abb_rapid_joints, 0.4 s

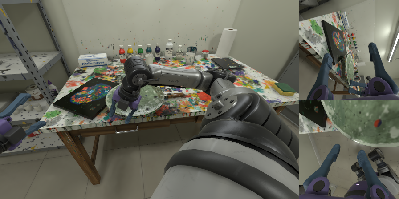R joints 35 70 -29 136 -108 87 121, 394 -290 842, 35 16 -92, -85 -37 -38, 50. L joints 38 6 -40 94 -135 36 77, 590 -95 905, 57 -82 -10, 6 -9 99, 100. Torso joints 99. Camera 91 -70 1201, 47 -64 -62, -81 -59 0
T_ROB_R: MoveAbsJ [34.6,70.2,-29.2,136.5,-107.9,87.2,120.8], vmax, fine, tool0;
T_ROB_R: g_MoveTo 49.6;
T_ROB_L: MoveAbsJ [38.3,5.6,-39.6,93.9,-134.6,35.6,77.3], vmax, fine, tool0;
T_ROB_L: g_MoveTo 100.0;
Set_torso [99.0];

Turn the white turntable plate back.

T_ROB_R: MoveAbsJ [23.9,77.1,-28.3,136.3,-113.6,71.9,119.1], vmax, fine, tool0;
